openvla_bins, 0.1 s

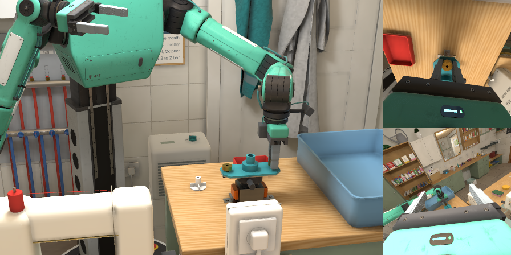R -186 -256 1269, 96 16 -22, -27 51 -82, 110. L 223 94 1454, 0 93 36, 5 36 -93, 24. Base. Camera 733, 0 -93 -37

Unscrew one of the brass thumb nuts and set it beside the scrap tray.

128 128 128 128 128 128 255 128 128 128 128 88 112 0 128 128 128
